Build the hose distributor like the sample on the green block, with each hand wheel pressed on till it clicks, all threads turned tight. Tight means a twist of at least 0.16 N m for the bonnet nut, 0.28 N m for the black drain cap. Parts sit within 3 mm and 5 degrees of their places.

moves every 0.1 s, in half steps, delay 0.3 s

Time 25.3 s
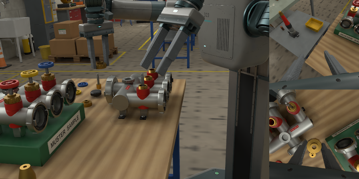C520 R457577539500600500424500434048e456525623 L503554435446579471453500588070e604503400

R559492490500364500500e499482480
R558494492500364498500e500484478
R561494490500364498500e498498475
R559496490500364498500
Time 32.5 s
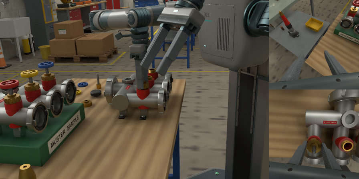C520 R498597531500600500542500591048e455537603 L503554435446579471453500588070e604503400

R502498502500378500500
R502496502500362500500
R500498502500358500500
R500498502500356500500
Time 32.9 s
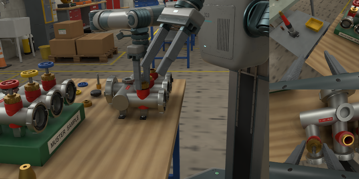C520 R498598531500600500544500590058e455537603 L503555435446579471453500588070e604504400

R500500502500356500500e500504502
R502498502500356498500
R502498502500358498500
R502500502500358498500
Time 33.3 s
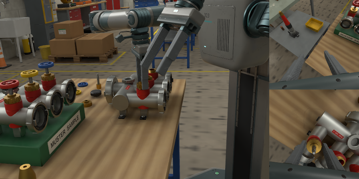C520 R498598531500600500467500594058e455538603 L503554435446579471453500588070e604504400

R502500502498356500500
R502500502498356500500e499504504
R502498502498356500500
R502498502500356500500
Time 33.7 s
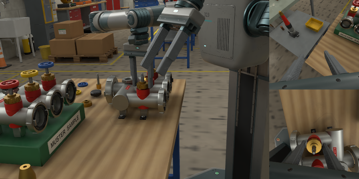C520 R498598531500600500408500539058e455538603 L503554435446579471453500588070e604503400

R502498502500356500500
R502498502500356500500
R502498502500358500500e500502500
R502498502500358500500
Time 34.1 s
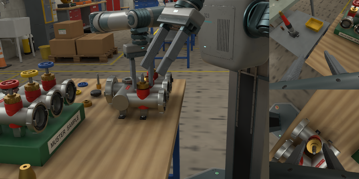C520 R498598531500600500409500459058e455539603 L503554435446579471453500588070e604504400

R502498502500356500500
R502500502500356500500
R500498502500356500500
R500498502500356500500e500502502
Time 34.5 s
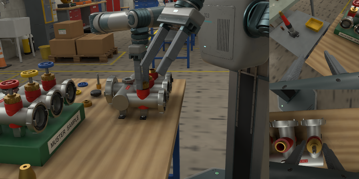C520 R498598531500600500469500405058e455540603 L503554435446579471453500588070e604504400

R502498502500356500500
R501500504500356500500
R501500504500356500500
R502500502500358500500
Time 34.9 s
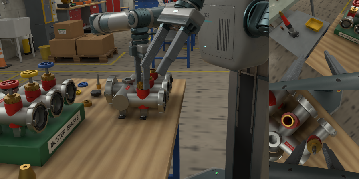C520 R498598531500600500549500413058e455541603 L503554435446579471453500588070e604504400

R502498502500358500500e500500500
R502498502500364500500
R500498502500402500500
R502498502500446500500
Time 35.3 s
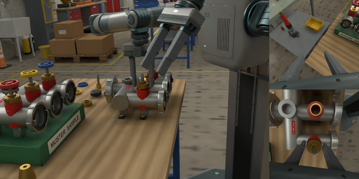C520 R498598531500600500597500477058e455541603 L503554435446579471453500588070e604503400

hold
R502498502
hold
hold
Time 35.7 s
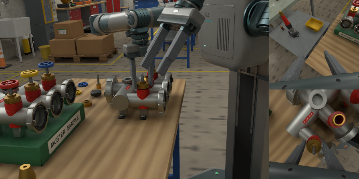C520 R498598531500600500593500538058e455541603 L503554435446579471453500588070e604503400

R500500502500546500485
R502500502500592500500
R502500502500628500500
R502498502500640500500
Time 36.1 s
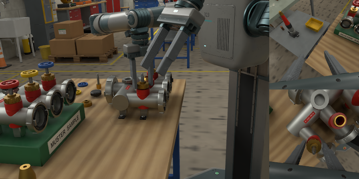C520 R498598531500600500592500539058e455541603 L503554435446579471453500588070e604503400

R502498502500644500500e500494502
R502498502500644500494
R502498502500644502500
R502498502500644500500
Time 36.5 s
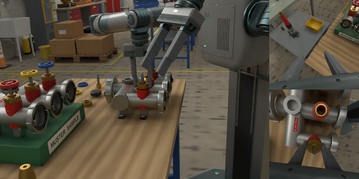C520 R498598531500600500596500471048e455541603 L503554435446579471453500588070e604503400

R502498502502644500500
R502498502502644500500
R502498502502644500500e500494498
R501498504502644500500
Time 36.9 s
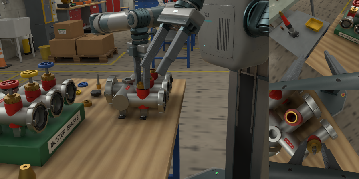C520 R498598531500600500543499410048e455541603 L503554435446579471453500588070e604503400

R501498504502644500500
R501498504502644500500
R501498504502644500500e501492496
R501498504502644500500
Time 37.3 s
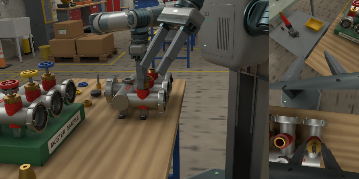C520 R498598531500600499463500407048e455540603 L503554435446579471453500588070e604503400

R501498504502642500500
R501498504502642500500
R501498504502644500500
R501496504500644500500e500492500
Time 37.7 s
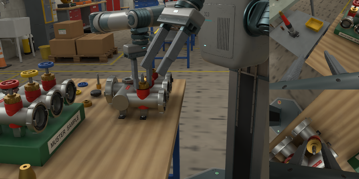C520 R498598531500600499406500465048e455539604 L503555435446579471453500588070e604503400

R501496504500644500500
R501496504500644500500
R501496504500644500500
R501496504500644500500
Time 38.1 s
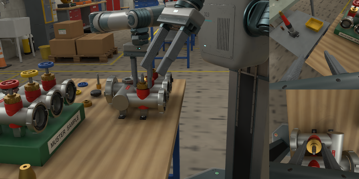C520 R498598531500600500411500545048e455539603 L503555435446579471453500588070e604503400

R501496504500644500500
R501496504500644500500e500488502
R502496502500644500500
R502496502500636500500
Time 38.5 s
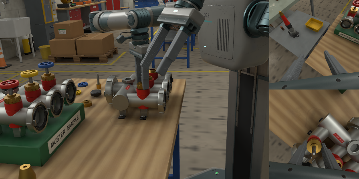C520 R498598531500600500473500596048e455538603 L503554435446579471453500588070e604504400

R502496502500598500500
R502496502500546500511
R502496502500474500500
R502496502500414500500
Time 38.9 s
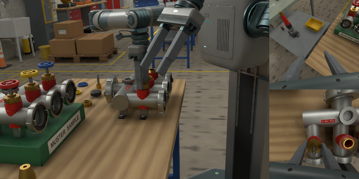C520 R498598531500600500550500586048e455537604 L503554435446579471453500588070e604504400

R502498502500376500500
R502498502500362500500
R502498502500358500500e500506498
R502498502500356500500
